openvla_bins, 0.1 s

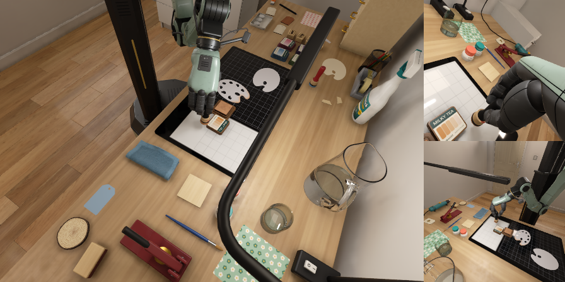R -14 -108 657, -7 55 83, -17 81 -56, 11, tips 19 40 148, 27 70 150, 5 71 150, -16 65 145. Camera 641, 6 -52 -85

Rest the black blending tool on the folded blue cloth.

116 141 120 128 131 133 0 128 128 128 128 128 128 128 128 128 128 128 128
